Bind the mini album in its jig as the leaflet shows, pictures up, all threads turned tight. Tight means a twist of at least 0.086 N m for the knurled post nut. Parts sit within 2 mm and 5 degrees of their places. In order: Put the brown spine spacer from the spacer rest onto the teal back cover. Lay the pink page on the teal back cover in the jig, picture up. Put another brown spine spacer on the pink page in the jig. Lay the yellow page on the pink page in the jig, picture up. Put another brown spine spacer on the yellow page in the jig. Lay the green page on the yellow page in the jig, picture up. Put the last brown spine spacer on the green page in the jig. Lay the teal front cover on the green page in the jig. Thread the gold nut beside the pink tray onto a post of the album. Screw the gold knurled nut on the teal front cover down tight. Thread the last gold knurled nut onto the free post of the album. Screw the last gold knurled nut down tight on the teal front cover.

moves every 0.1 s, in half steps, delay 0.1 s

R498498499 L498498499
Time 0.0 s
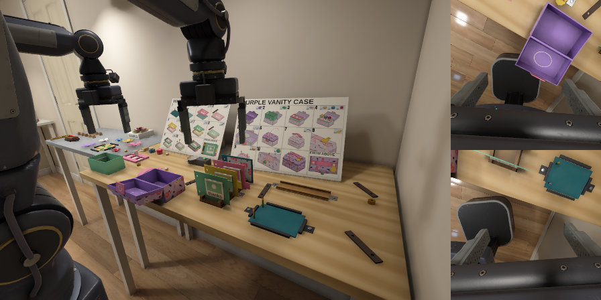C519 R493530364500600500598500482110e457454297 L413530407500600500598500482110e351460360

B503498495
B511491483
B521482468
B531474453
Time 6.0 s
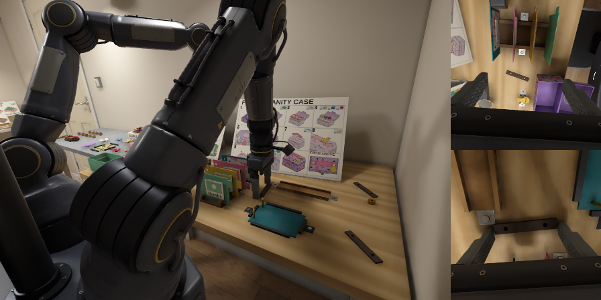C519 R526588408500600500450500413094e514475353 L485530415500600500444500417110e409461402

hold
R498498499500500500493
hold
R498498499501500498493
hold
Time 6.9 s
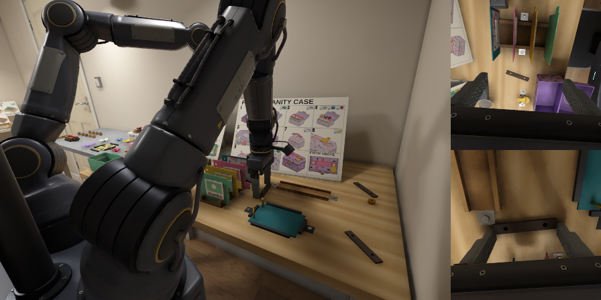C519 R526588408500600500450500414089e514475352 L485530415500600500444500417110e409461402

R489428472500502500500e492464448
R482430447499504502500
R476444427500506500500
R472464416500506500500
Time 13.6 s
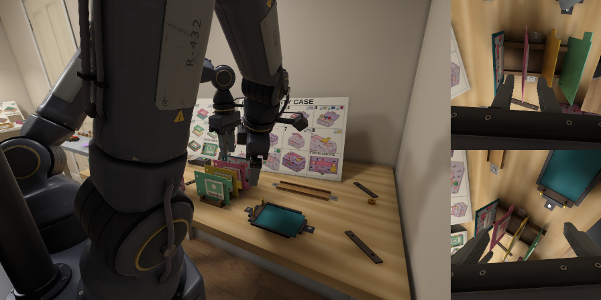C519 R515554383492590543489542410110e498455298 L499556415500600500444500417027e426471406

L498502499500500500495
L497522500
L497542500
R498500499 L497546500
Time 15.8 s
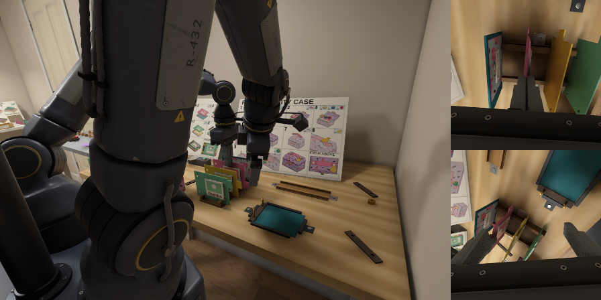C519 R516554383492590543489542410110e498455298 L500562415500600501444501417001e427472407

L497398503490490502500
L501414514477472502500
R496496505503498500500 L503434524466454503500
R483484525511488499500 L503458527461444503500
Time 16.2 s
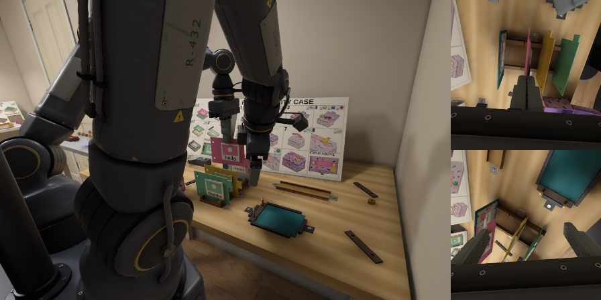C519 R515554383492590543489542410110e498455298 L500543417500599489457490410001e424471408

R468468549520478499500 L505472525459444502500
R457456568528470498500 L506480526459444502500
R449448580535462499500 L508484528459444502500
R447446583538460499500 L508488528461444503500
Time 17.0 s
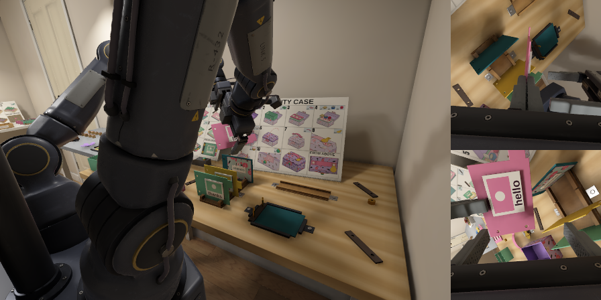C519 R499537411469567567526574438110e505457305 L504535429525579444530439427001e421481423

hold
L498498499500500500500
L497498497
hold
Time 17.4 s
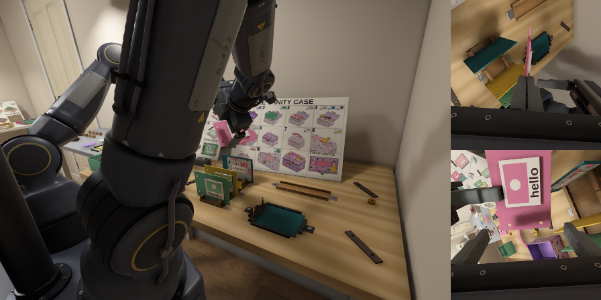C519 R497535413467564569528576442110e506457306 L504534430528577442534436431001e421482423

hold
R487512512500500500493 L498500499
R477524527e531514535
R478528531
R486520522500500500495
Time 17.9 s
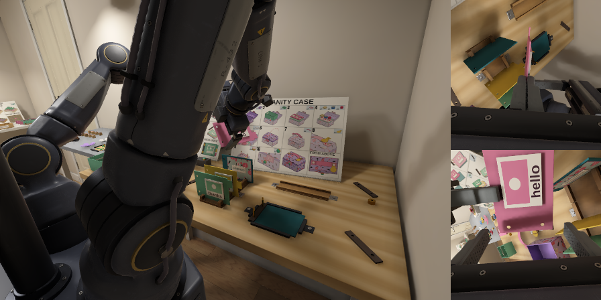C519 R494539417466565569528576442103e511460311 L504534430528577442534436431001e421482423

R491510511
hold
hold
R498498499500500500493 L498498499
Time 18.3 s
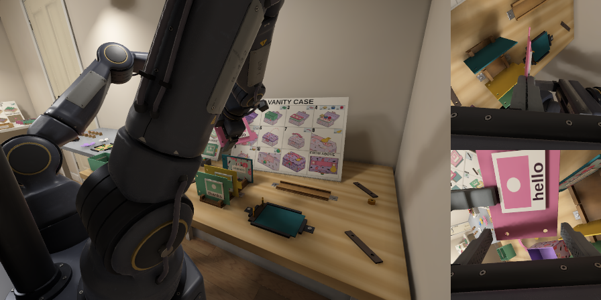C519 R493541419466565569528576442101e512460313 L504534430528577442534436431001e421482423

hold
R498498499500500500493
hold
R497498497500500500493
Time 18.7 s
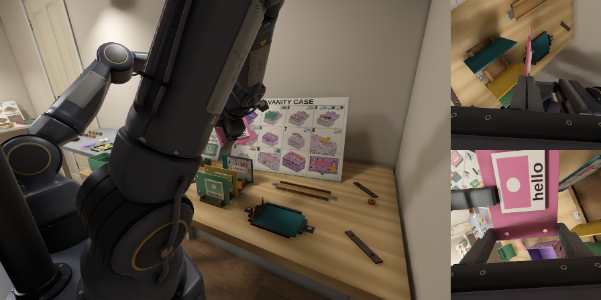C519 R493541419466565568528576442090e512460313 L504534430528577442534436431001e421482423

hold
hold
R498498499
hold
hold
hold
L498498499500500500517
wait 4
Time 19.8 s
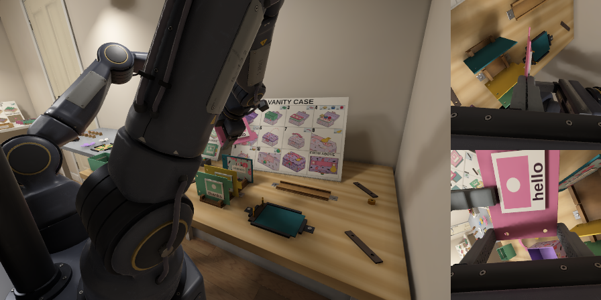C519 R493541419466565568528576442090e512460313 L504534430528577442534436431003e421482423

hold
L497498500
L492486509
L487474518
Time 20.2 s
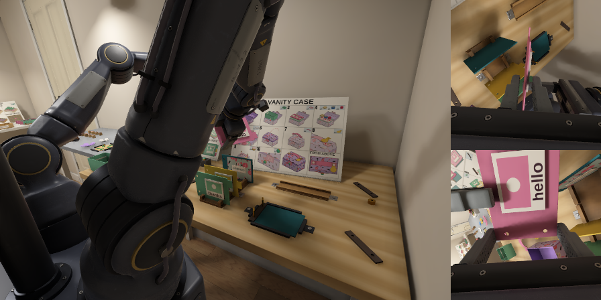C519 R493541419466565568528576442090e512460313 L504534430528577442534436431018e421482423

L487468521
R501502496499502502500 L489472519
R511512481489514501500 L492484509
R523524464477526502500 L496494502
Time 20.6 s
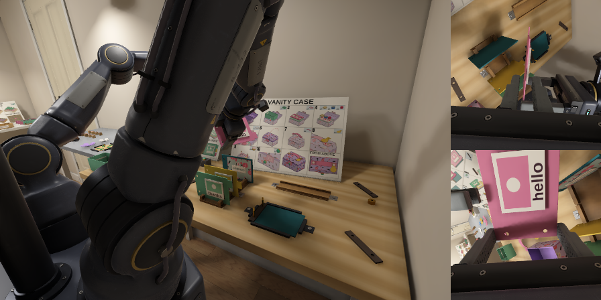C519 R494542419467565568527576440090e510459313 L502528435528577442534436431018e421482424

R530534450467536501500
R537542439459542502500
R541542435456544502500
R541542435459544502500
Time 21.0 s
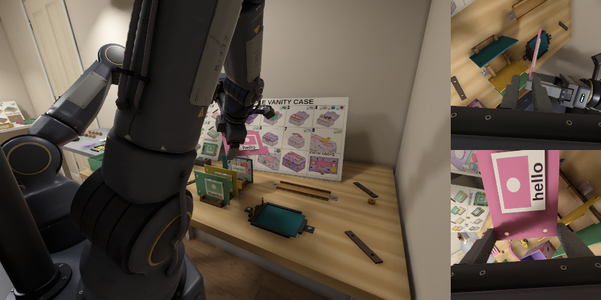C519 R500548409481579558509561421090e504456312 L502528435528577442534436431018e421482424

R539542433459544502500 L498498499
R539544430456546502500
R537542432456546502500
R537540432458546503500
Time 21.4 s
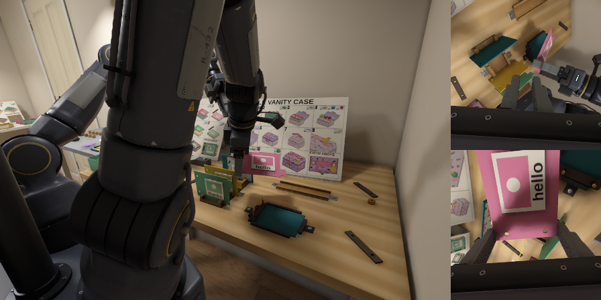C519 R510559393496595531476529408090e499455315 L502528435528577442534436431018e421482424

R536540431459544502500
R531542437462540501500
R520544459473528501500
R510542479486514501500
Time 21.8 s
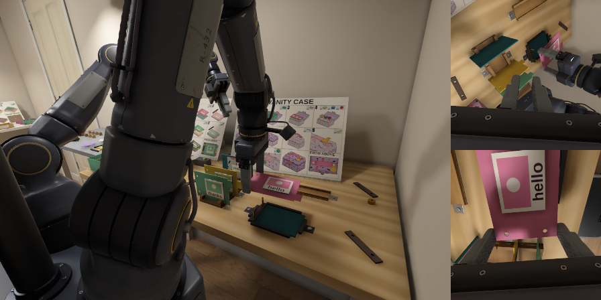C519 R517568380500600503447502415090e499456325 L502528435528577442534436431018e421482424

R501524493
hold
hold
hold
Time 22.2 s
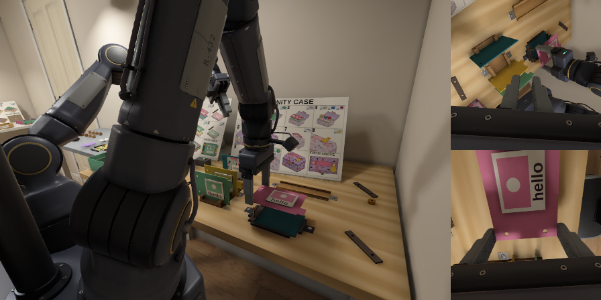C519 R518573378499600499444499417090e500457328 L502528435528577442534436431018e421482424

hold
hold
hold
R500498500
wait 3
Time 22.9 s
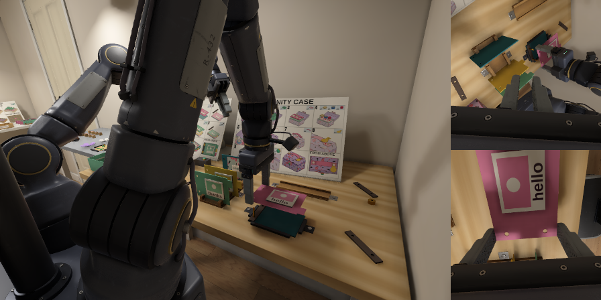C519 R518573378499600500445499417090e500457328 L502528435528577442534436431018e421482424

R498514499
R497528500
R497530500498500499500
R498522499
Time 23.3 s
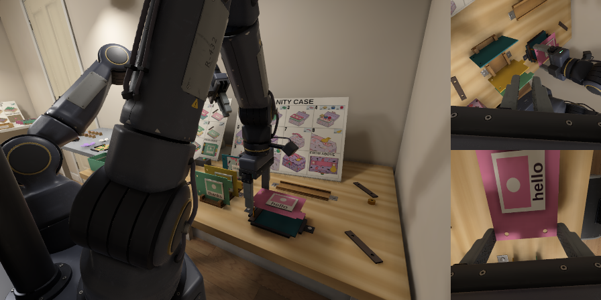C519 R518577379499600499445499417090e500458331 L502528435528577442534436431018e421482424

R500516497
R500514497
R503514500
R504514501
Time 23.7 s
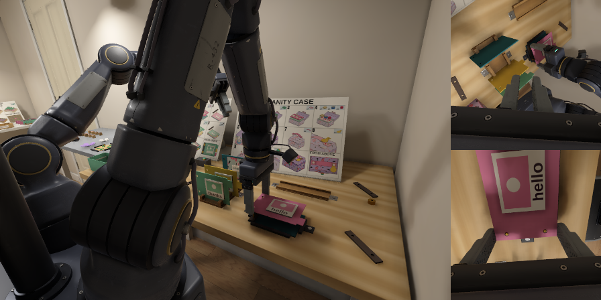C519 R518581378500600499445499417090e502459335 L502528435528577442534436431018e421482424

R496510499
R489506498
R496504499
R507504501
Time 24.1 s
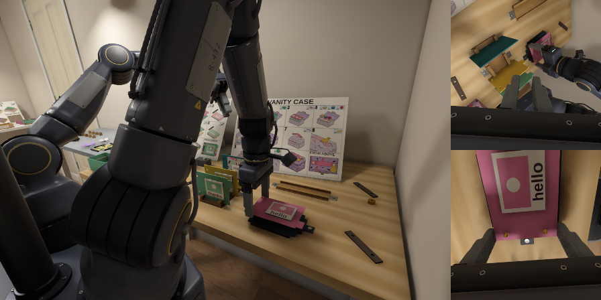C519 R518583378500600499445499417090e502460337 L502528435528577442534436431018e421482424

R506502500
R497502497
R496502499
hold
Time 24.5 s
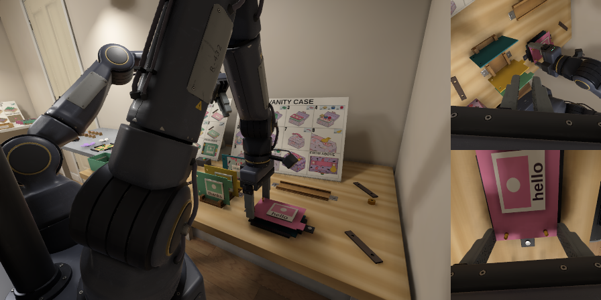C519 R518584378500600499445499417090e502460337 L502528435528577442534436431018e421482424

hold
R498504499
R498510499
R498512499
R498510499500500500511
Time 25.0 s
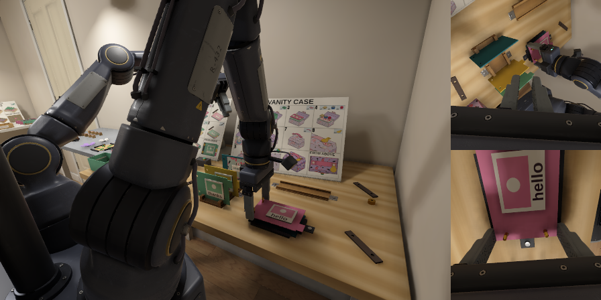C519 R518585378500600499445499417090e502461338 L502528435528577442534436431018e421482424

R498506499
hold
hold
hold
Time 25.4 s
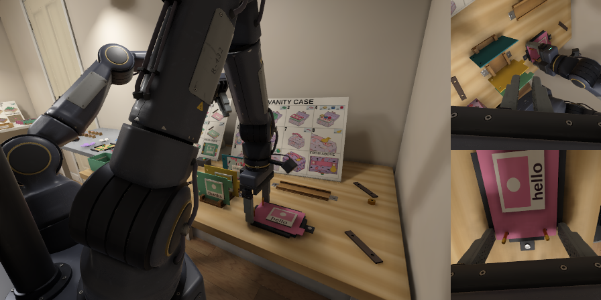C519 R518586378500600499445499417101e503462339 L502528435528577442534436431018e421482424

hold
R498498499 L498502496501502498504
R498492499 L492514482510514498500
R500480500 L486528467523528498500
R506458500 L482540453531540498500
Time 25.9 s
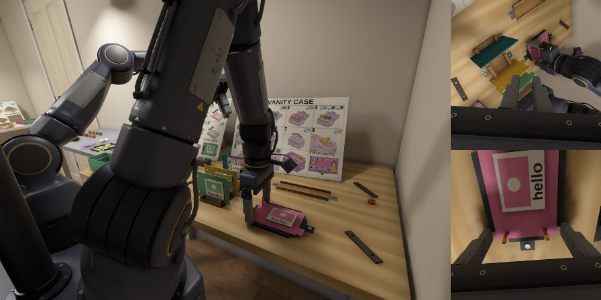C519 R518585379500600499445499417101e502461338 L501530433525579444528439426018e420480422

R516442500500498500504 L482546447534548497500
R545444509500490500500 L480548446537550497500
R577458518500482500500 L482548447538550499500
R597478523500478500500 L483548449538550499500
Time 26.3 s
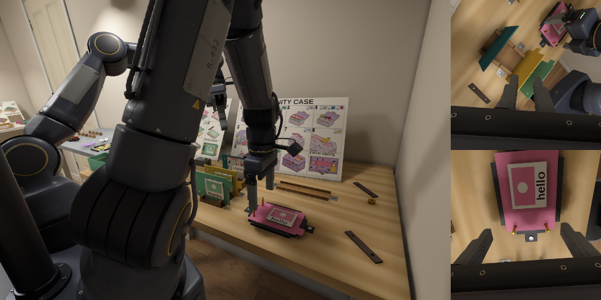C519 R525574380500600499449499414105e504459331 L497540421509592461497461408022e420473414

R601494524500476500500 L483548449537550497500
R605500525501476498500 L482548447537552497500
R603500525501476498500 L485544450535548499500
R604500523501476498500 L487538457531542498500
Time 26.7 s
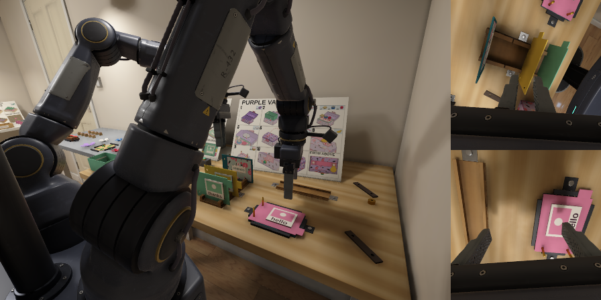C519 R548573385500600499465499406105e513466337 L494551411500599486461487409022e420468406

R601500524500478500500 L491528468523532498500
R601500527501478498500 L493514483511518499500
R604500526501476498500
R603500525501476498500
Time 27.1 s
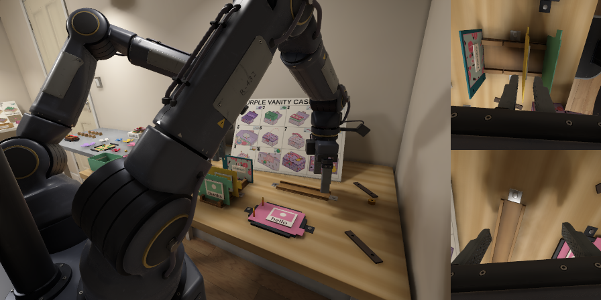C519 R571573391500600500482499402105e524478343 L493556405500600500444500417022e421466403

R600498525501478498500 L497498497
R598498524501478498500
R591498523501480498500
R574498519501484498500
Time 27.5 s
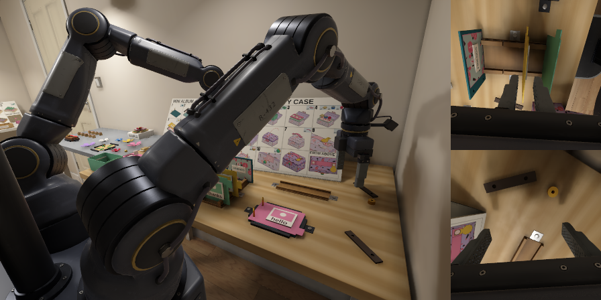C519 R592574396499600500499500400105e535496349 L493556405500600500444500417022e421466403

R552496513501488498500
R541494511500490497500
R528496508500494497500
R510500503
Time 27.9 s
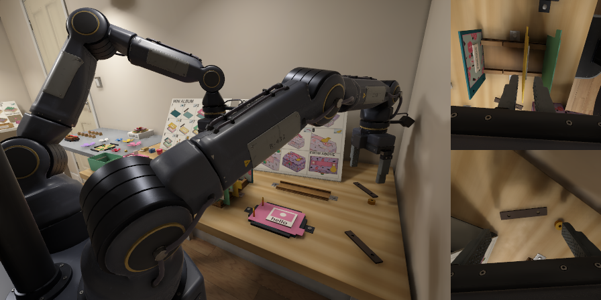C519 R603573399499600500507500400105e539510353 L493556405500600500444500417022e421466403

R500496500501500498500
hold
hold
hold
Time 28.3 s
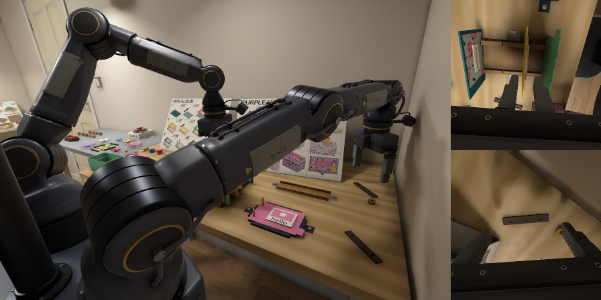C519 R605574399500600500508500400105e540515354 L493556405500600500444500417022e421466403

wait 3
R494522498500500500497 L497522500
R491544498 L497544500501498498500
R491554498 L499550502
R493546499 L498540499
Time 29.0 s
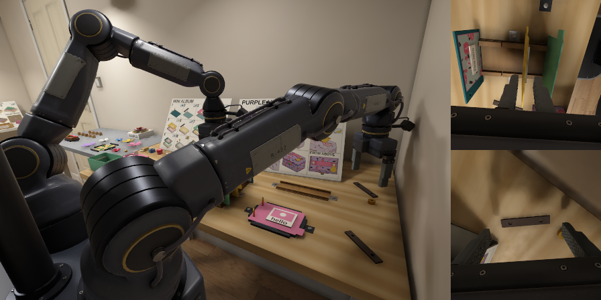C519 R604580399500600500508500400102e540515354 L493562405500600500445500417022e423468404

R493540499 L497524500500500500500
R496526499
R497512500
hold
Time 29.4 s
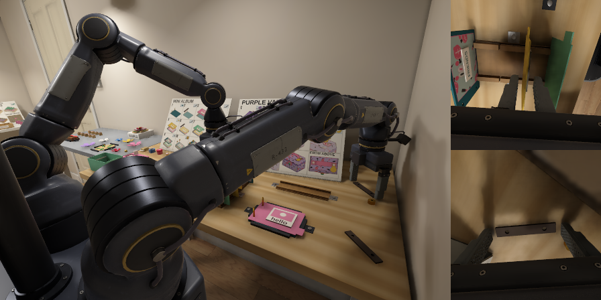C519 R604588399500600500508500400102e541516354 L493567405500600500445500417022e424469404

hold
R497496497500498500493 L498498499500500500493
hold
hold
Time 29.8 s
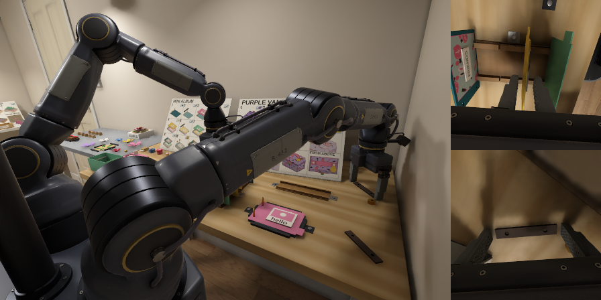C519 R604588399500600500509500400099e541517354 L493567405500600500445500417022e425469404

R496498499500502500493
L497500500500500500493
R496498499500500500493 L497500500500500500494
L497498500500500500496
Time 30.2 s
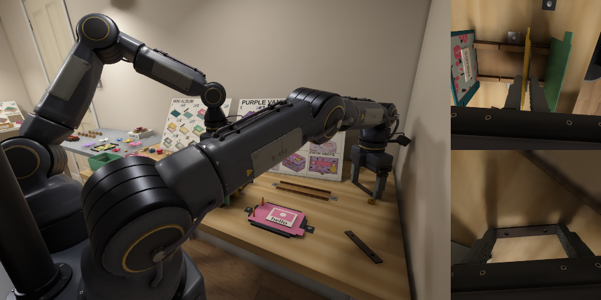C519 R604588399500600500508500400090e541517354 L493567405500600500445500417008e425469404

L497498500501500498497
L498498499501500498497
hold
hold
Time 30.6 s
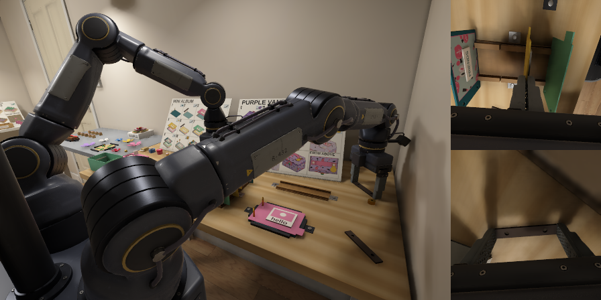C519 R604588399500600500509500400090e541516354 L493567405500600501445501417001e425469404

R494470498 L497472497
R487442497500502500500 L497442497
R465426491501508498500 L497418497
R441432486500512500500 L496408502497498500500
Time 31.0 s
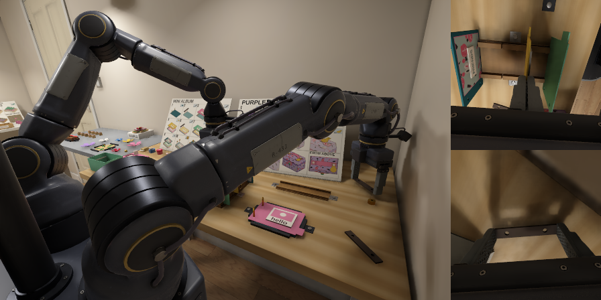C519 R602581399500600500507500400090e539506352 L493559405500600501444501417001e421466402

R420448479500516500500 L501410511489486501500
R407472476500520500500 L508422525477470502500
R396486474499524502500 L512444535469458502500
R396494474499524502500 L514468539466454503500
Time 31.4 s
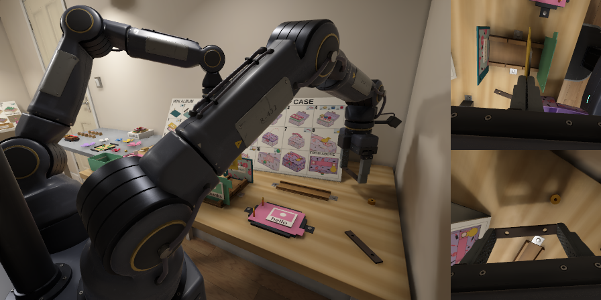C519 R588572395501600501496501400090e531487346 L494542408500600492454493411001e418465403

R396494474499522502500e455436466 L516482543463450503500
R396492474499522502500 L516488543463450503500
R396492474499522502500 L517490541465450501500
R399494473499522502500 L517490541465450501500
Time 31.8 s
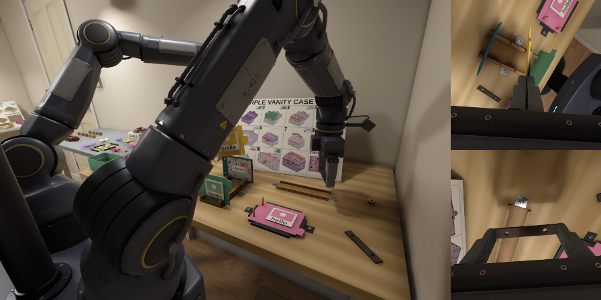C519 R563570389500600500476500403090e517469337 L498537418507593464493464407001e421473414

R397494475499522502500 L519490543465450501500
R396494474500524500500 L519490543465452501500
R396492474500524500500 L516490537470460501500
R399492473499522502500 L512490529477468502500
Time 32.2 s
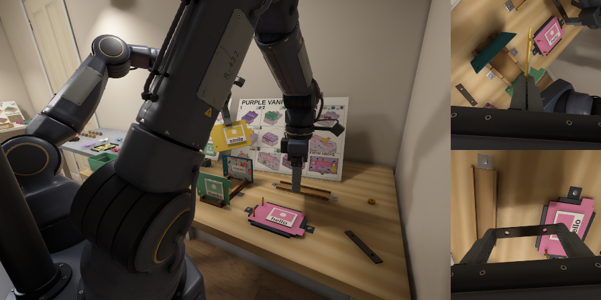C519 R541569384500600500460500408090e507460331 L503535427522581446525442423001e421480421

R400494475499522502500 L507494514487482500500
R403498475500522500500 L502498504
R430512480500516500500
R464528490 L498498499500500500500
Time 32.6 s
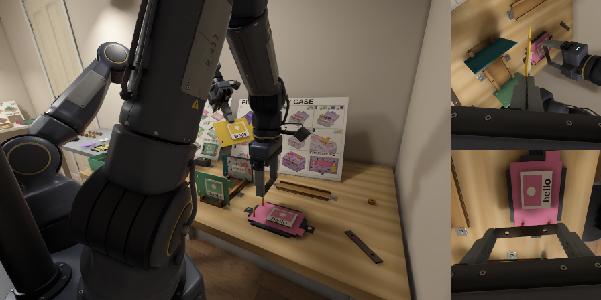C519 R520569379500600500446500416090e500456325 L504534430528577442533436431001e421481423

R487524497499502502500
hold
hold
R498498499
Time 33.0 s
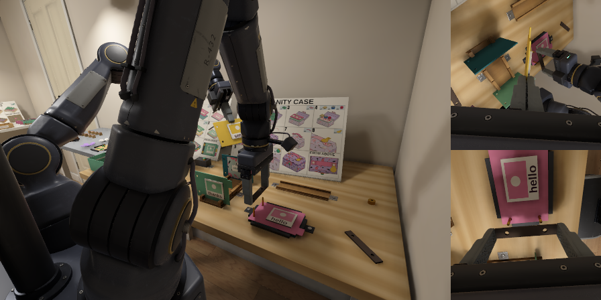C519 R518573378500600500444499417090e500457328 L504534430528576442534436431001e421481423

hold
hold
R500500500
R501500498
R501500498
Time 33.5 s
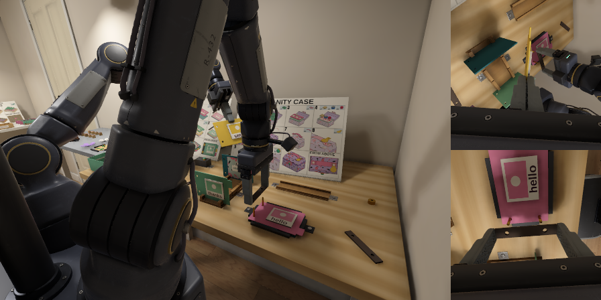C519 R518573378500600500444499417090e500457328 L504534430528577442533436431001e421481423

hold
hold
R498508499
R500518500
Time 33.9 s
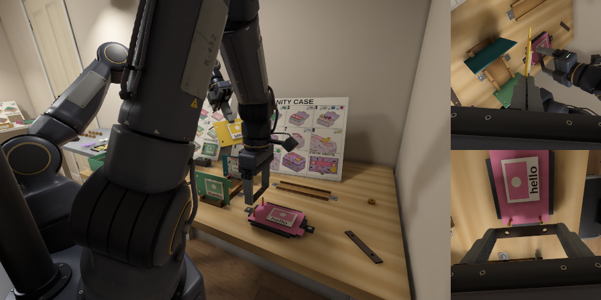C519 R518574378500600500444500417090e500457329 L504534430528577442533436431001e421481423

R500522500
R498520499
R497518497
R498516499
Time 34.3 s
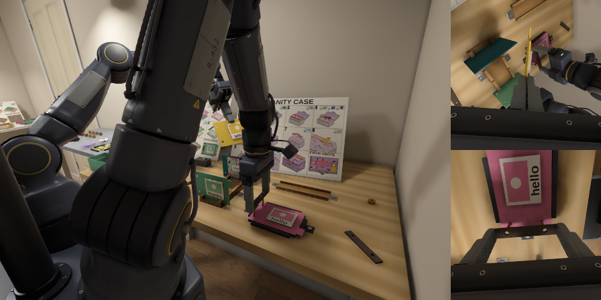C519 R518579378500600500444499417090e501458332 L504534430528577442533436431001e421481423

R503514500
R504514501
R496510499
R489504498
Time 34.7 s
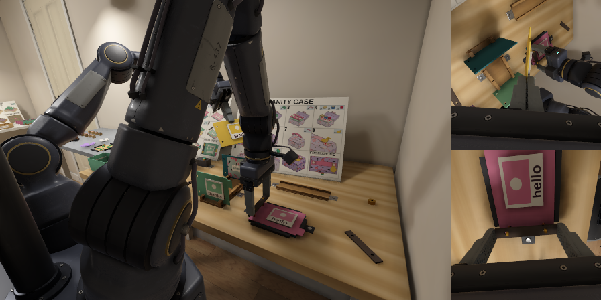C519 R519581378500600500444500417090e502460335 L504534430528577442533436431001e421481423

R496504499
R507504501
R504502501
R496502499
